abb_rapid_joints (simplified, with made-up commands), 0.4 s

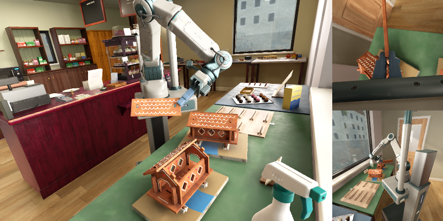R joints 9 39 50 117 -76 94 21, 500 42 227, 24 -80 -54, -76 19 -62, 4. Torso joints 494. Base. Camera 1108 -105 431, -93 14 -34, 18 98 -10
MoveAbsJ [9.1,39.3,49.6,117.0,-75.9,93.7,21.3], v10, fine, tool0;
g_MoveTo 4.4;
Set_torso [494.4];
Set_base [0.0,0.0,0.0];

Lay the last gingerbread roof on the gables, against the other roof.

MoveAbsJ [12.1,40.2,48.2,120.3,-96.5,84.2,19.1], v200, fine, tool0;
g_MoveTo 0.4;
Set_base [0.1,0.0,0.0];
